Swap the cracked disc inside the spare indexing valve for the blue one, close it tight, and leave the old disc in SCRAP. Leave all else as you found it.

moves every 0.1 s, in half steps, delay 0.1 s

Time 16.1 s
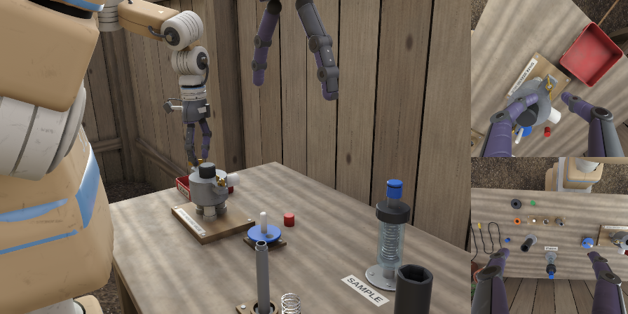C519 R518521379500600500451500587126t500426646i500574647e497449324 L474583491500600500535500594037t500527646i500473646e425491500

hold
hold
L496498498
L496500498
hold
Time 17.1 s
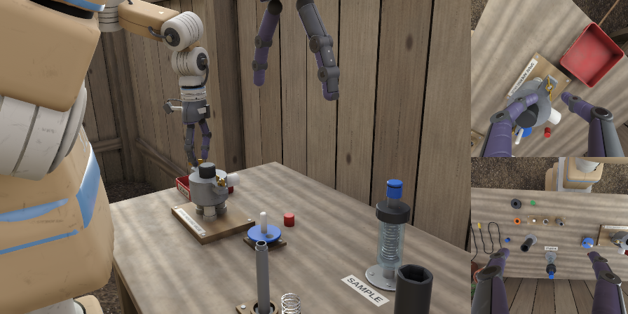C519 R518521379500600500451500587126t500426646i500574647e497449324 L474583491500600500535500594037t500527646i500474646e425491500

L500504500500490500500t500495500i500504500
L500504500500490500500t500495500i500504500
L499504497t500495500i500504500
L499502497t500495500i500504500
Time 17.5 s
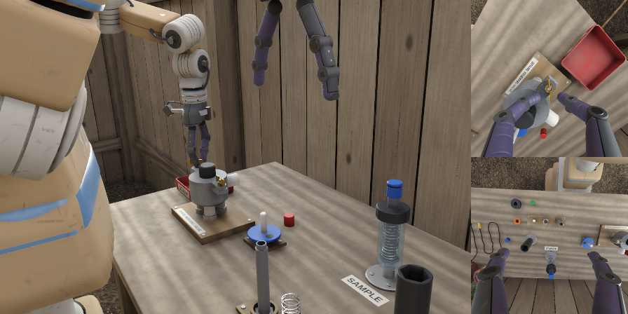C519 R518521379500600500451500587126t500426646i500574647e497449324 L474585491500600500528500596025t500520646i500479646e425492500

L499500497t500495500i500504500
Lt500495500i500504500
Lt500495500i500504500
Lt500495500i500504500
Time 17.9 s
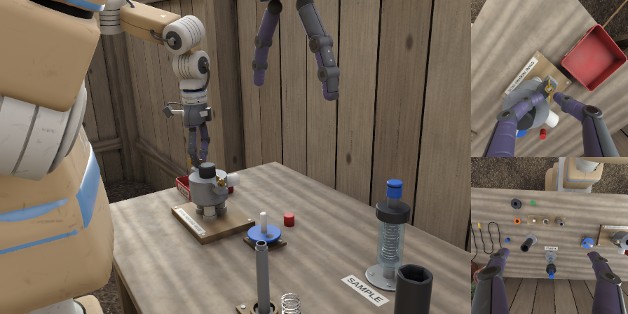C519 R518521379500600500451500587126t500426646i500574647e497449324 L474585491500600500528500596014t500513646i500483646e426493500

L497496497t500495500i500504500
L497494497t500495500i500504500
Lt500495500i500504500
Li500504500
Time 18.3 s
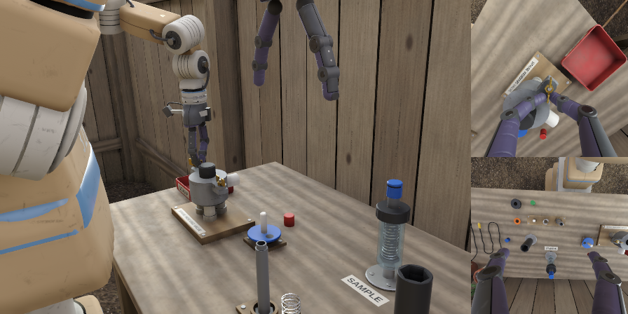C519 R518521379500600500451500587126t500426646i500574647e497449324 L474585491500600500528500596003t500507646i500488646e425492501

Lt500501500i500502500
Lt500496498i500506497
Lt500491495i500512494
L498496499t500487494i500516492
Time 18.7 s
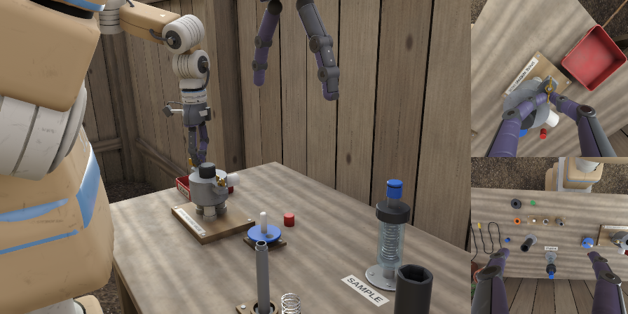C519 R518521379500600500451500587126t500426646i500574647e497449324 L474585491500600500528500596000t500506646i500490646e425492501

L498492499
L499488497
L499484497t500490495
L499480497
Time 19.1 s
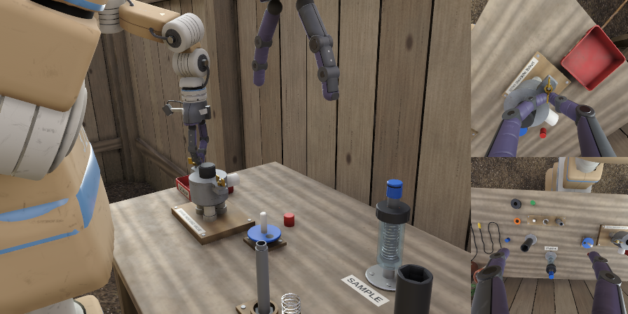C519 R518521379500600500451500587126t500426646i500574647e497449324 L474584491500600500528500596000t500505645i500490646e425492501

L499480497
hold
L497494497
hold
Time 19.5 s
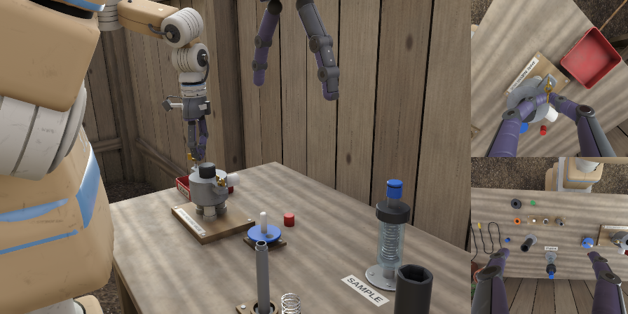C519 R518521379500600500451500587126t500426646i500574647e497449324 L474581491500600500528500596000t500505645i500490646e425490500

L499496497
L496496498
L478496501500508500500
L456498507500516500500
L431506513500526500500
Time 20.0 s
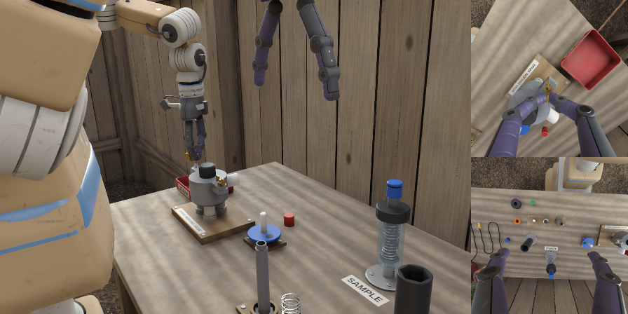C519 R518521379500600500451500587126t500426646i500574647e497449324 L471581491500600500531500595000t500505645i500490646e423490501

L416522518500536500500e436506526
L414546517500544500500
L422566514502546501500e452544525
L441582509501546503500e467566525
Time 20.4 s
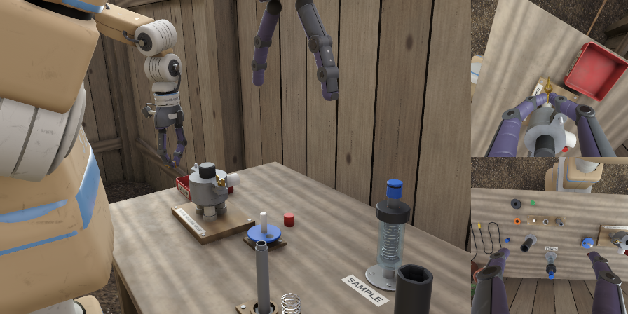C519 R517521379500600500451500587126t500426646i500574647e497449324 L455588495501600500556500583000t500505645i500490646e410492507

L460592506499546502500e484574517
L475588502500542500500e493574510
L483580499501536498500e500562504
L492560499501526498500e506544501
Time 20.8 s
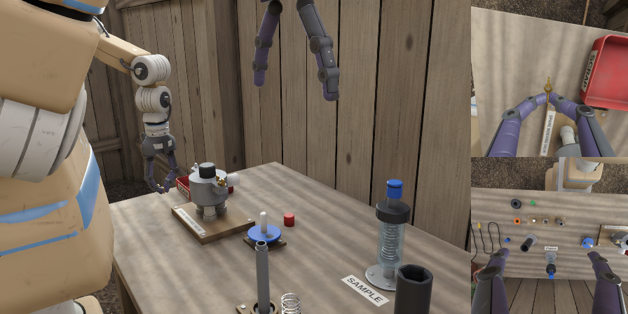C519 R518521379500600500451500587126t500426646i500574647e497450324 L448607496499600499578501562000t500505645i500490646e405506510

L496542498501518498500e507526499
L499524497
L499512497
hold
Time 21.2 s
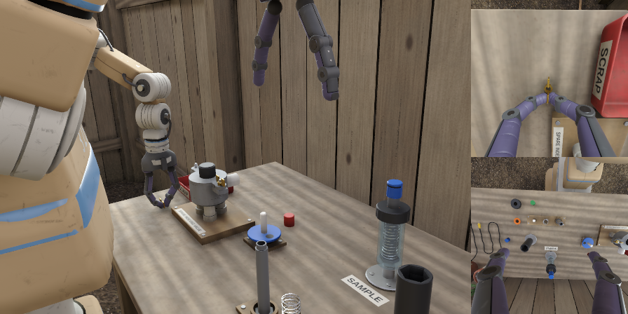C519 R518521379500600500451500587126t500426646i500574647e497449324 L447616497500600500585500553000t500505645i500490646e406513510

L499498497
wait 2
L499498497t500495497i500508497
Lt500501500i500501500
Lt500502500i500498500
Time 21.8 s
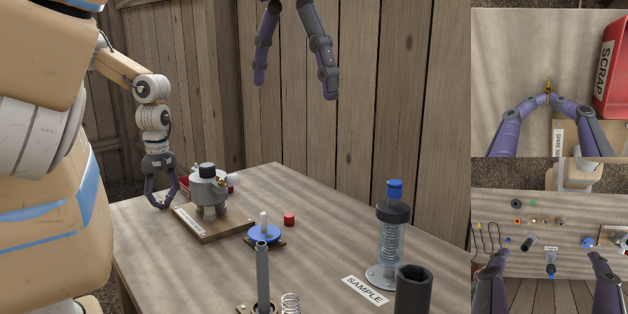C519 R518521379500600500451500587126t500426646i500574647e497449324 L447616497500600500585500553000t500505645i500490646e406513510

L501492498t500504500i500496500
L501480498t500510500i500492500
L499466497502506501500t500510500i500492500
L501444494502530501500i500497500
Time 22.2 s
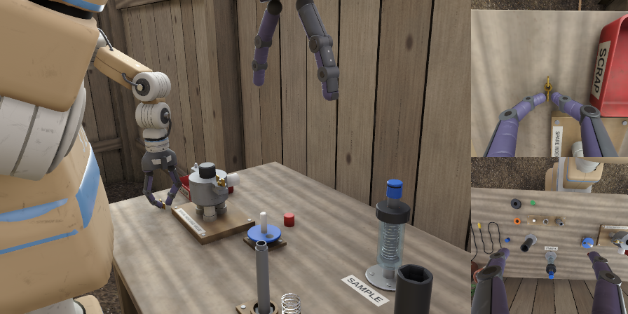C519 R518521379500600500451500587126t500426646i500574647e497449324 L447614497500600500585500553012t500513646i500485646e406513511

L507424490500560500500
L516410483500582500500i500501501
L526406476500596500500
L537408466499602502500e536440483
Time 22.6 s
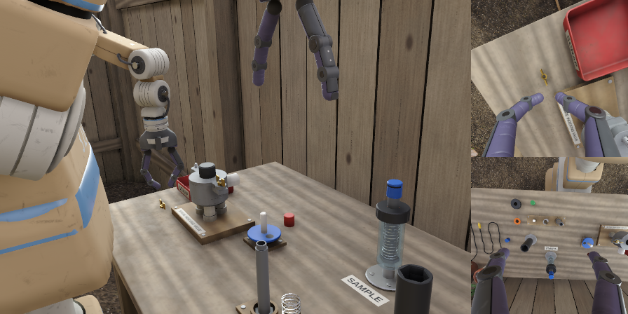C519 R518521379500600500451500587126t500426646i500574647e497449324 L449598495501600500599499510018t500518646i500483646e404505510

L548418456499602502500e553440475
L558428447502604501500
L563442442500602500500
L569452437500604500500
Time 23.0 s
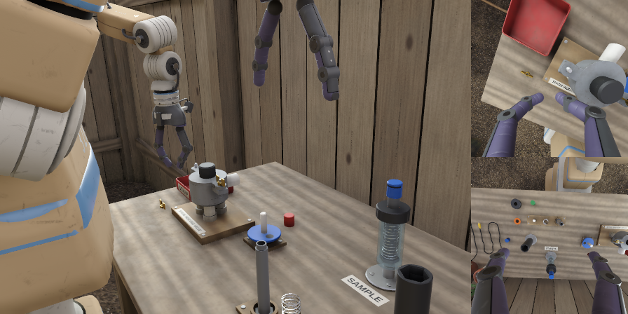C519 R518521379500600500451500587126t500426646i500574647e497449324 L460583486500600501581500441018t500518646i500483647e413493506

L574462432500604500500
L576474431500604500500e584470439
L576482431500602500500
L567494438500592500500
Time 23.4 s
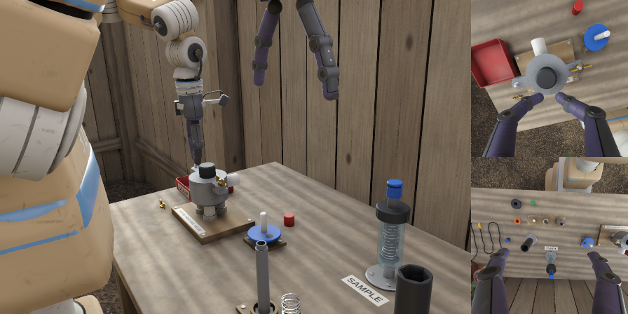C519 R518521379500600500451500587126t500426646i500574647e497449324 L474577474500600501527501404018t500518646i500483647e429486496

L560506443498582499500
L541514461498558499500
L523516477498534499500
L508510491
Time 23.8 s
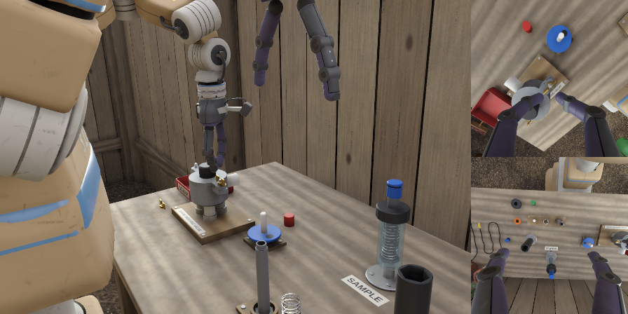C519 R518521378500600500451500587126t500426646i500574647e497449324 L487578463499600500469500405018t500518646i500483647e442485485

L501502498501504498500
hold
hold
L496498498
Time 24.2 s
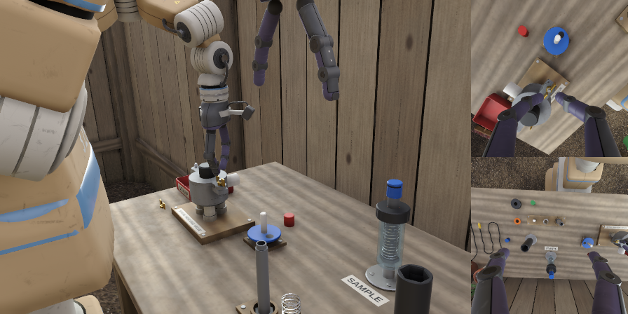C519 R518521378500600500451500587126t500426646i500574647e497449324 L488579462500600500465500406018t500518646i500483647e443486484

hold
L496504498
L497514501500498500500
L497524501
L498528499
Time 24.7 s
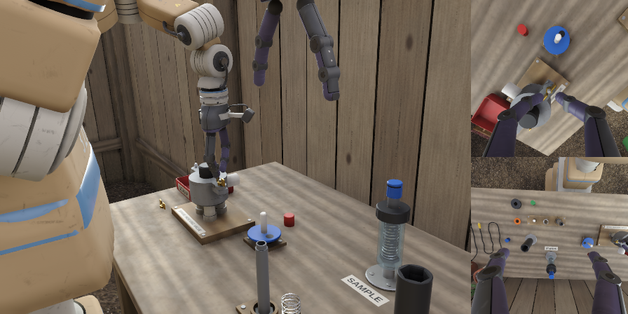C519 R518521378500600500451500587126t500426646i500574647e497449324 L488581462500600500466500406018t500518646i500483647e443487484

L497524497
L496514498
L498506499500476500500
L498500499500434500500
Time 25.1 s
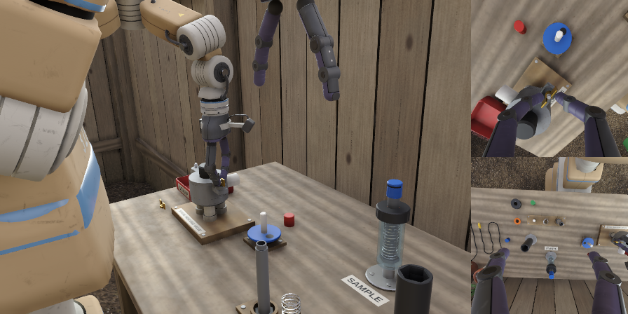C519 R518521379500600500451500587126t500426646i500574647e497449324 L488586462500600500466500406018t500518646i500483647e445490484

L498498499500402500500
L498498499500390500500
L498496499500388500500
L496496498500390500500e500514504
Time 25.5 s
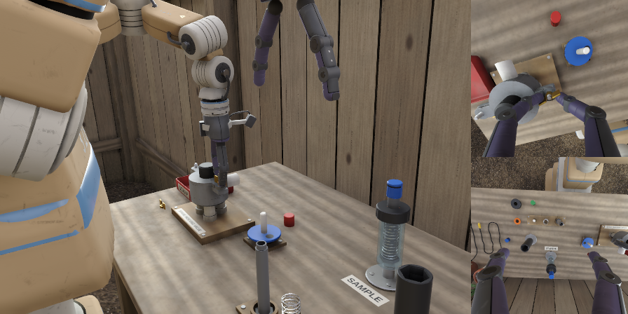C519 R518521379500600500451500587126t500426646i500574647e497449324 L488586462500600500534500406019t500518646i500483647e445494486

L496498498500388500500e501498498
L498498499502390501500
L498496499502390501500i500501499e503500497
L498498499500388500500t500499501e503504497
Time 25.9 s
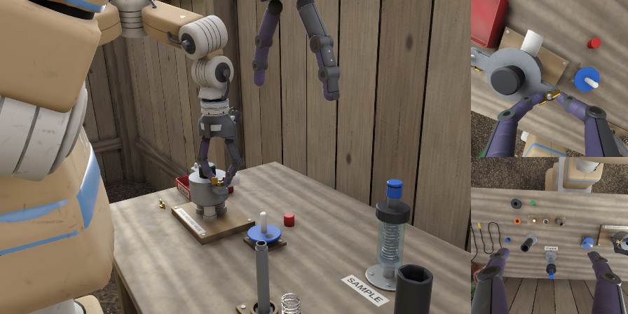C519 R518521379500600500451500587126t500426646i500574647e497449324 L488586462500600500586500449019t500518646i500483647e444495486

L498498499500386500500e500500500
L496498498500390500500e501500498
L496496498500390500500t500498500
L498496499500390500500e504500495
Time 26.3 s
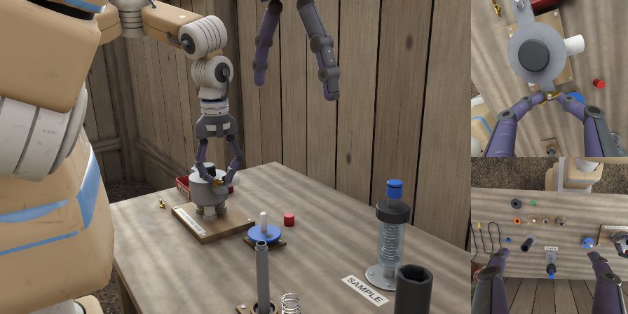C519 R518521379500600500451500587126t500426646i500574647e497449324 L488586462500600500594500535019t500518647i500483646e444495486

L498498499500388500500t500498499
L497498497502386501500e504498495
L497498497500388500500e504502495
L499496497500388500500e501498498
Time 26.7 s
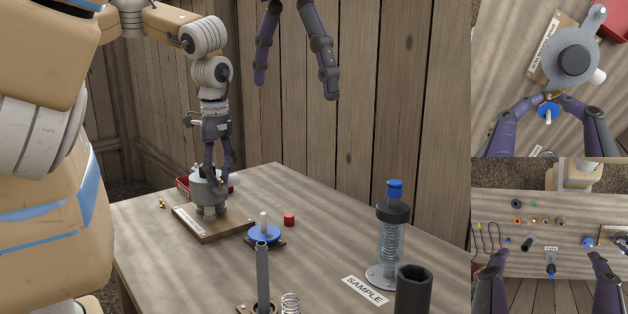C519 R518521379500600500451500587126t500426646i500574647e497449324 L488586462500600500549500587018t500518647i500483646e444495487

L498498499500388500500t500498499e500500500
L498496499500388500500i500501500
L498496499500388500500e504500495
L496498498500390500500
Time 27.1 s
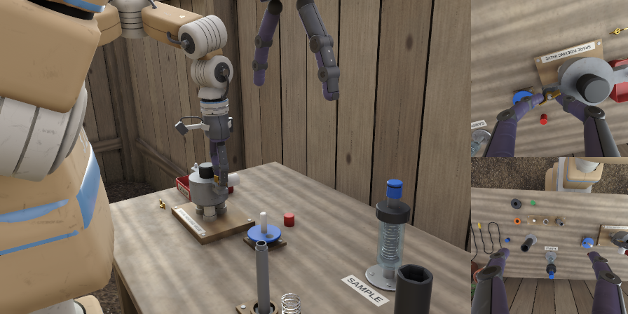C519 R518521379500600500451500587126t500426646i500574647e497449324 L488586462500600500463500593018t500518646i500483646e444495487

L497496497500388500500e500500500
L498498499500388500500e500500500
L498498499500388500500t500499499
L499496497500390500500e501496498
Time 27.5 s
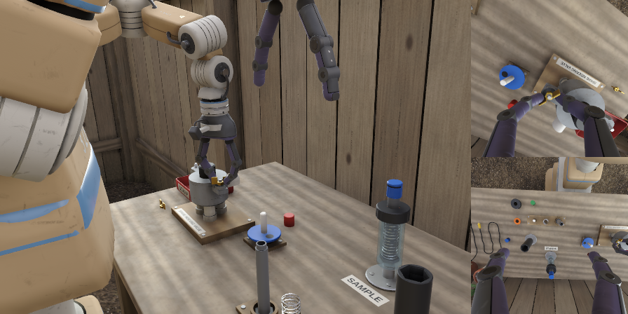C519 R518521379500600500451500587126t500426646i500574647e497449324 L488586462500600500408500539018t500517646i500483646e444495486

L501498494500412500500i500502500
L504496486500452500500
L509498480i500501501
L514496478i500499500
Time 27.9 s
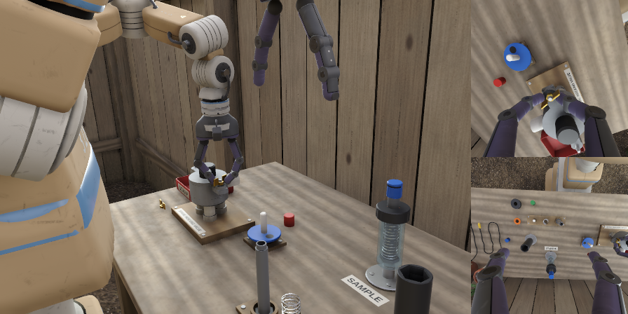C519 R518521379500600500451500587126t500426646i500574647e497449324 L488586461500600500401500489017t500518646i500484646e445495486

L517496481
L519496487t500498500
L517498492t500497500
hold
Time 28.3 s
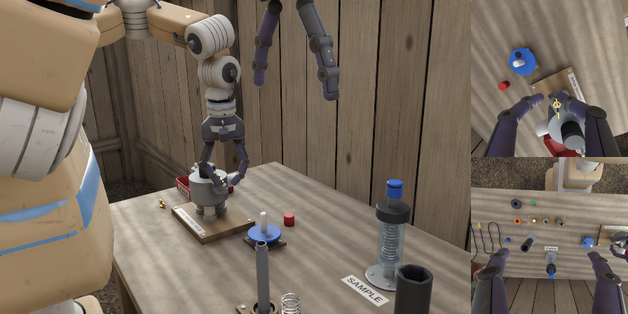C519 R518521379500600500451500587126t500426646i500574647e497449324 L491586458500600500401500489019t500519646i500483646e448496482

Lt500496499
Lt500496499
Lt500496499
L508496497500504500500t500507499i500490500
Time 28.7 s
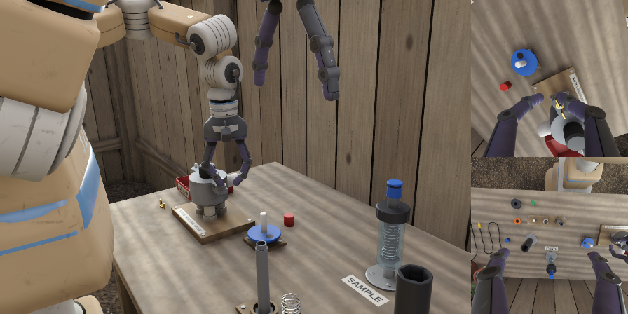C519 R518521379500600500451500587126t500426646i500574647e497449324 L492586458500600500401500490019t500519647i500483646e449496482

L523496497500508500500t500509499
L533496499501512498500t500508499
L533496506501514498500t500503499
L521498516500516500500
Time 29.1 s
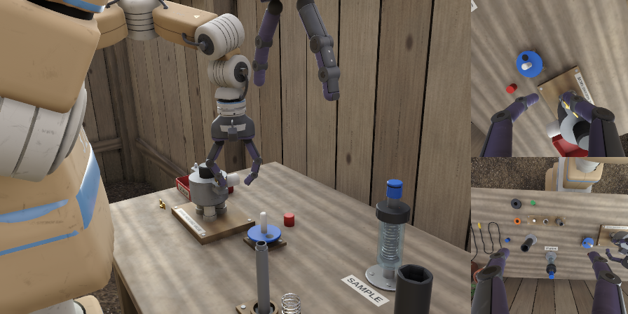C519 R518521379500600500451500587126t500426646i500574647e497449324 L496586458500600500400500494039t500530646i500475647e451496478

L508498527500516500500t500497499
L494496534501518498500t500496499
L482496536501518498500t500496499
L470498528500518500500t500498500e481488522
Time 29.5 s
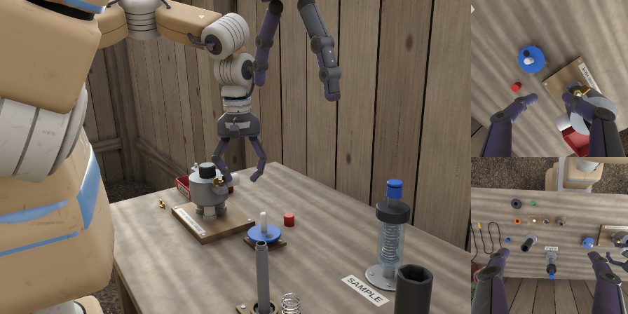C519 R518521378500600500451500587126t500426646i500574647e497449324 L499585463500600500400500507037t500527645i500473647e451496478

L461500518500518500500t500500501
L459498504500518500500
L462498492500518500500t500504502
L470498478500518500500t500505502
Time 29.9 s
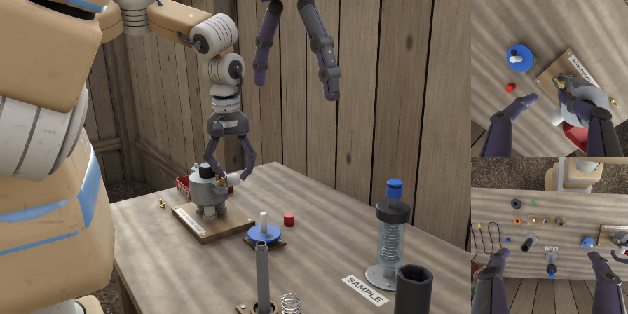C519 R518521379500600500451500587126t500426646i500574647e497449324 L493585466500600500402500520033t500523645i500473647e447493483

L480498467500518500500t500505502
L491498461499518502500t500504501
L499498458499518502500
L507498459500518500500
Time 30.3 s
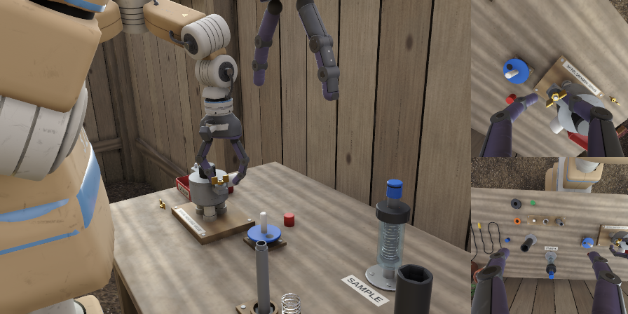C519 R518521379500600500451500587126t500426646i500574647e497449324 L490586460500600500406500533039t500529647i500473647e446493483

L516496463500516500500
L524496471500516500500t500498499
L530496482498516499500t500496499
L529498500498518499500t500495499
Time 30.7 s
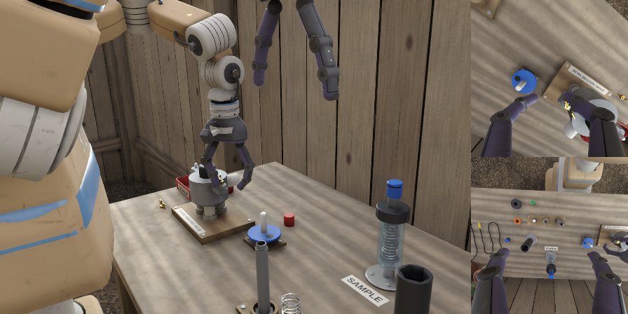C519 R518521379500600500451500587126t500426646i500574647e497449324 L493586454499600500410499543042t500532647i500473647e450493478

L524498515501518498500t500494499
L514498528501518498500t500494499
L504496535501516498500
L492496538500516500500
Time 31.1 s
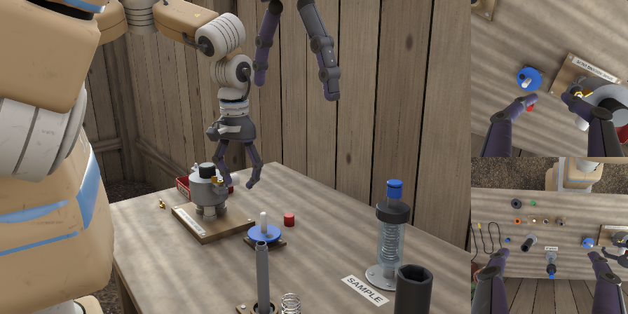C519 R518521378500600500451500587126t500426646i500574647e497449324 L498585457500600500416500555036t500526646i500473647e452493475

L478498534500518500500
L469498526500518500500e481488522
L462498516500518500500t500504501
L462498503500518500500t500505501
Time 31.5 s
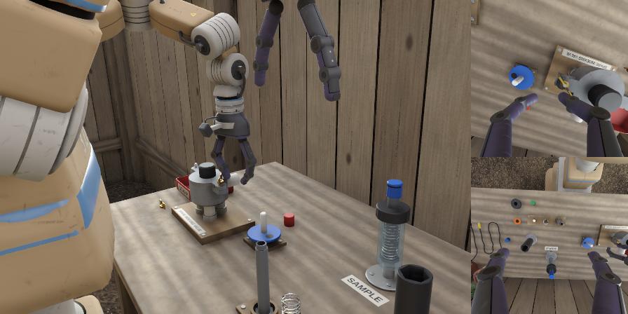C519 R518521378500600500451500587126t500426646i500574647e497449324 L495585462500600500424500565032t500522645i500473647e449491479

L464498487500518500500t500506501
L471498472500518500500t500506501
L474496465500516500500
L482496461500516500500
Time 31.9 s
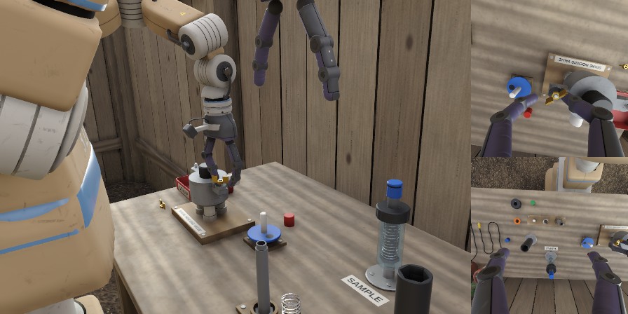C519 R518521379500600500451500587126t500426646i500574647e497449324 L489585460500600500432500573037t500527646i500473647e446489482

L492498459500518500500
L504498460499518502500t500498500
L515498465499516502500t500496500
L523496477500516500500t500495499
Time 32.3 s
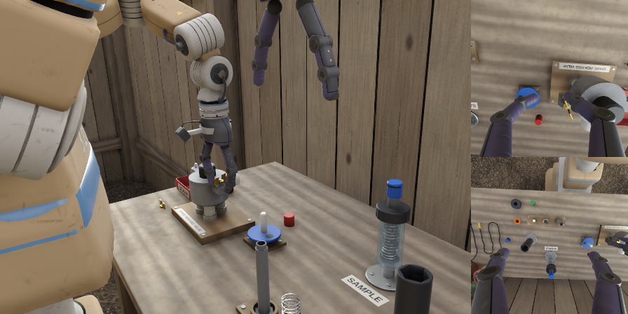C519 R518521379500600500451500587126t500426646i500574647e497449324 L488585452500600500443500582042t500532647i500473647e448489479

L526496496501518498500t500494499
L525496513501518498500t500494499
L524496524500518500500
L517498531500518500500
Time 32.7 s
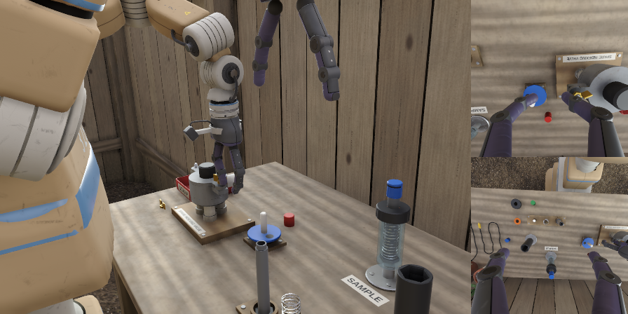C519 R518521378500600500451500587126t500426646i500574647e497449324 L494585452500600500453500588036t500526646i500473647e451489475

L505498537500518500500
L490498537501516498500e486492516
L478498534501518498500t500503500e482490521
L469498521500518500500t500505501e482490521
